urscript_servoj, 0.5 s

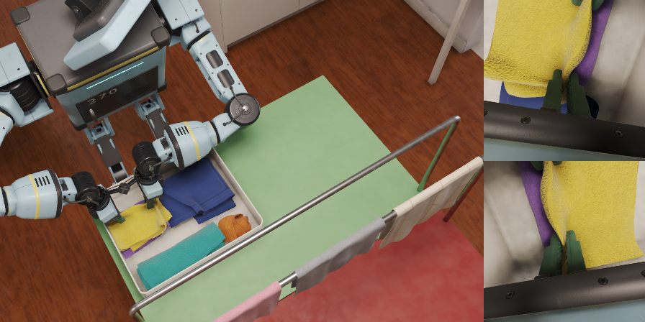R joints 117 48 -126 130 62 -51 0, 369 -174 834, 13 21 -97, 99 -1 13, 8. L joints 85 10 -89 107 54 -81 5, 373 -76 833, 14 -23 -96, -99 0 -14, 9. Torso joints 443. Base. Camera 1169 -129 2372, -44 21 -87, 50 86 -4
servoj([2.0482, 0.8419, -2.2013, 2.2690, 1.0874, -0.8914, -0.0081]) # right
rq_move(237) # right
servoj([1.4904, 0.1748, -1.5606, 1.8651, 0.9448, -1.4179, 0.0903]) # left
rq_move(235) # left
set_torso([0.443])
set_base([0.000, 0.000, 0.0000])

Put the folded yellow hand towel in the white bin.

servoj([2.0484, 0.8503, -2.2031, 2.2811, 1.0803, -0.8955, -0.0037]) # right
rq_move(202) # right
servoj([1.4908, 0.1699, -1.5660, 1.8715, 0.9389, -1.4282, 0.1017]) # left
rq_move(212) # left
